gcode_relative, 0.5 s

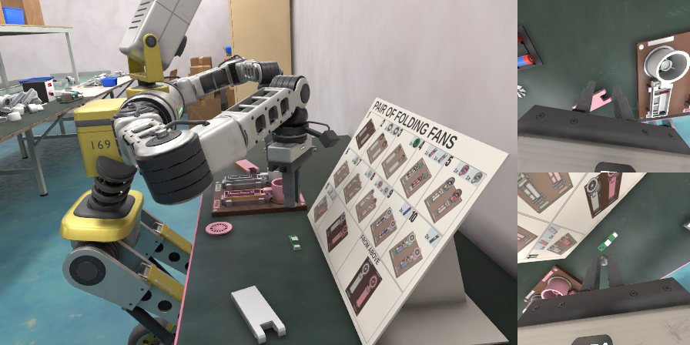R 342 -295 842, 0 -1 -100, -53 -85 1, 15. L 355 123 839, 0 -1 -100, -45 -89 1, 32. Base. Camera 221 -1014 1155, 8 94 -33, 99 -10 -5

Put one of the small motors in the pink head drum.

T1 G91 G1 X4.4 Y101.9 Z0.0 A0.0 B0.0 C0.0 S8.8
T2 G91 G1 X2.5 Y130.7 Z-11.0 A0.1 B0.0 C-2.8 S32.0
